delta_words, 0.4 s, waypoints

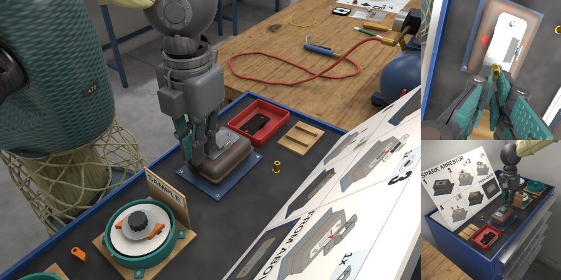R -38 349 373, 1 100 0, 78 -1 -63, 9. Camera 438, -4 67 74, 100 5 0

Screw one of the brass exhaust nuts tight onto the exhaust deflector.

R left 6 up 1 away 5 cw 23 close 9
